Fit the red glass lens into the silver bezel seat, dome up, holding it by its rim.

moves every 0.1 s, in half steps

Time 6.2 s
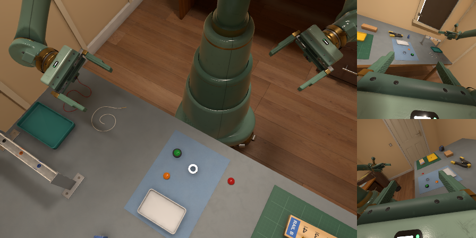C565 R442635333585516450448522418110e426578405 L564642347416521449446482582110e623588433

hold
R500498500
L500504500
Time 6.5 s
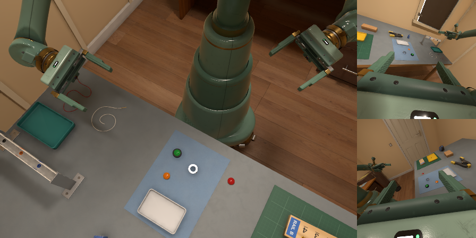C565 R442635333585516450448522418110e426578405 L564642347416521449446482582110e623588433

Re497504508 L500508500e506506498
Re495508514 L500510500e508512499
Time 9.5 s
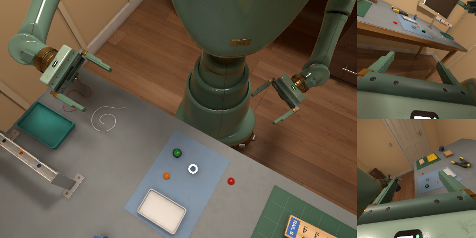C565 R442635333585516450448521418110e415611428 L564699347416521449446482582110e628641429

R500502500e500514502 L500520500e502518498
Re500512502 L500516500e500514498
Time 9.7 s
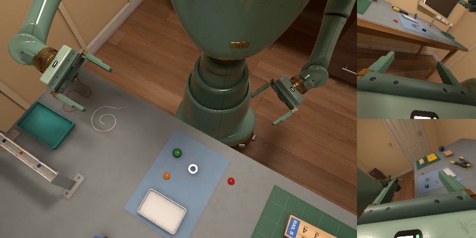C565 R442635333585516450448522418110e415612429 L564701347416521449446482582110e628643429

L500514500e500512498
L500510500e502508498
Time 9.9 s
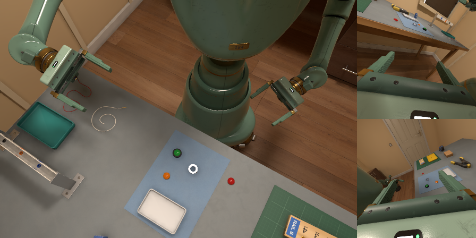C565 R442635333585516450448521417110e415613429 L564702347416521449446482582110e628645428

hold
hold
hold
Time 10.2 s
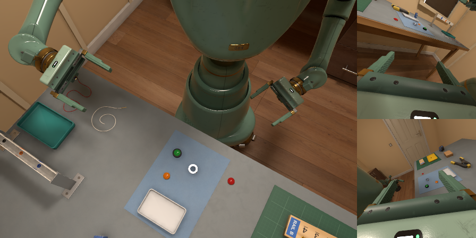C565 R442635333585516450448521417110e415614429 L564702347416521449446482582110e628645428

R521514489500500502500
R542526479502502506496
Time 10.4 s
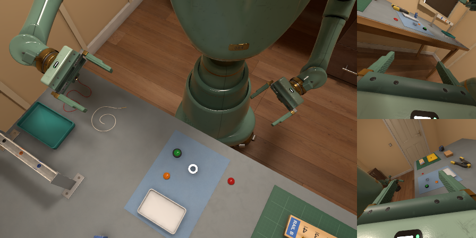C565 R444636332585516450448521417110e415614428 L564702347416521449446482582110e628645428

R558536468501502510500
R571542465501502512492
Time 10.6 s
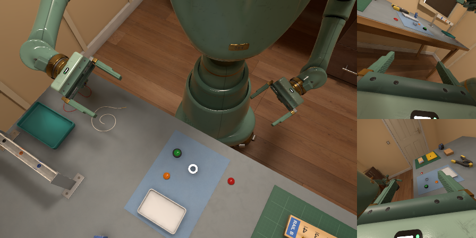C565 R450640328584519450446520418106e415616427 L564702347416521449446482582110e628645428

R577544461503500514500
R579546457503500514492
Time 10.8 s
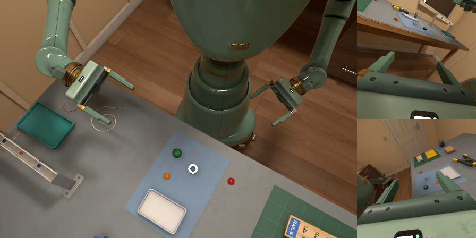C565 R456643325583522450446519418098e415618423 L564702347416521449446482582110e628645428

R581546457503502514500
R581546457501502514492
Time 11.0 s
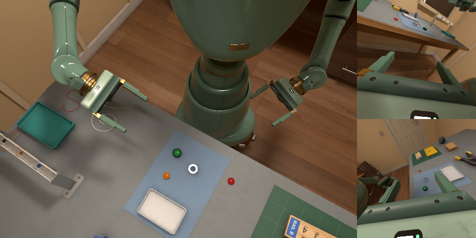C565 R467650319582528450445516418090e414621418 L564702347416521449446482582110e628645428

R581544457501502514500
R581544457503502514492
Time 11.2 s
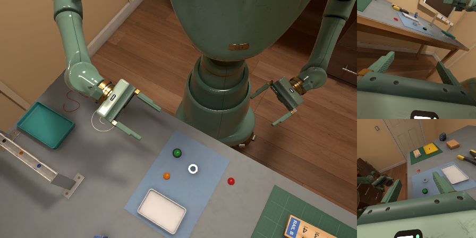C565 R476655315580532450444514419082e414623411 L564702347416521449446482582110e628645428

R581542457503502514500
R581542457501502514493
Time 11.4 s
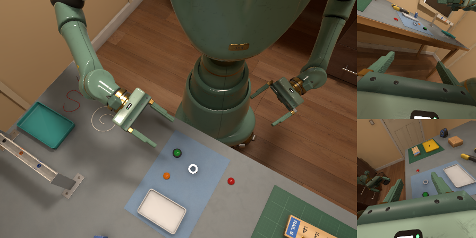C565 R485660310578537450442512419074e414625403 L564702347416521449446482582110e628645428

R581542459501502514500e527538430
R581544459503502514492e544550437
